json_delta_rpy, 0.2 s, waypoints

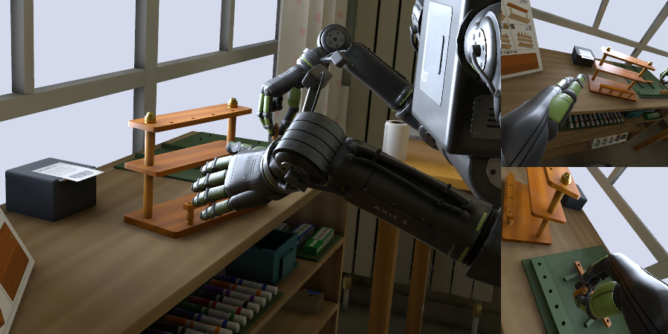R 318 -435 108, 6 2 -100, 97 24 6, 2, tips 15 37 124, 24 57 126, 6 51 124, -10 41 58, -22 41 52. L 335 202 159, -34 -74 -58, -93 37 7, 30, tips 56 -104 74, 27 -144 96, 4 -153 102, -18 -145 97, -40 -123 85. Base. Camera 372 1247 469, 0 -97 -26, -100 -1 6

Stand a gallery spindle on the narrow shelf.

{"right": {"position": {"x": 26.2, "y": 32.9, "z": 35.4}, "rotation": {"roll": 0.1, "pitch": 0.0, "yaw": 0.0}, "grip": 0.00, "thumb": {"thumb_x": 1.1, "thumb_y": 8.7, "thumb_z": -2.8}, "index": {"index_x": -1.0, "index_y": -6.2, "index_z": -2.3}, "middle": {"middle_x": -0.2, "middle_y": -1.1, "middle_z": -1.0}, "ring": {"ring_x": -0.1, "ring_y": 0.1, "ring_z": -0.2}, "little": {"little_x": 0.2, "little_y": 0.4, "little_z": -1.0}}, "left": {"position": {"x": 0.4, "y": 0.2, "z": -0.2}, "thumb": {"thumb_x": 0.1, "thumb_y": 0.2, "thumb_z": 0.6}, "index": {"index_x": -0.5, "index_y": -0.6, "index_z": -0.6}, "middle": {"middle_x": -0.1, "middle_y": 0.4, "middle_z": 0.3}, "ring": {"ring_x": -0.1, "ring_y": -0.5, "ring_z": -0.2}, "little": {"little_x": -0.1, "little_y": -0.4, "little_z": -0.8}}}
